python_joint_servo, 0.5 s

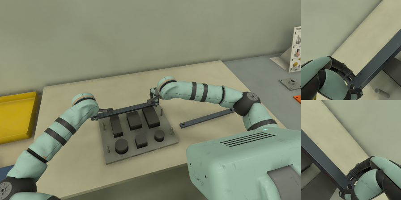R joints 102 35 -71 82 87 -93 95, 630 -5 961, 0 0 -100, 100 6 0, 19, tips 13 24 104, 17 56 105, 3 56 105. L joints 80 72 -54 100 90 -87 77, 615 273 961, 0 0 -100, -100 -6 0, 19, tips 13 -25 104, 17 -56 105, 4 -56 104. Torso joints 172. Base. Camera 84 188 1583, 66 -21 -72, -27 -96 3
right.servo_j([1.783, 0.615, -1.238, 1.426, 1.527, -1.623, 1.661])
right.gripper.move(0.019)
right.move_thumb(0.013, 0.024, 0.104)
right.move_index(0.017, 0.056, 0.105)
right.move_middle(0.003, 0.056, 0.105)
left.servo_j([1.397, 1.261, -0.939, 1.744, 1.565, -1.525, 1.341])
left.gripper.move(0.019)
left.move_thumb(0.013, -0.025, 0.104)
left.move_index(0.017, -0.056, 0.105)
left.move_middle(0.004, -0.056, 0.104)
torso.move(0.172)
base.move(0.000, 0.000, 0.000)

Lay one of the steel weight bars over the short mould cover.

right.servo_j([1.783, 0.616, -1.237, 1.424, 1.527, -1.623, 1.659])
right.gripper.move(0.004)
right.move_thumb(0.014, 0.041, 0.098)
right.move_index(0.017, 0.045, 0.102)
right.move_middle(0.004, 0.048, 0.102)
left.servo_j([1.399, 1.259, -0.939, 1.741, 1.566, -1.528, 1.340])
left.gripper.move(0.004)
left.move_thumb(0.014, -0.041, 0.098)
left.move_index(0.017, -0.044, 0.102)
left.move_middle(0.004, -0.051, 0.102)
base.move(-0.022, -0.028, 0.000)
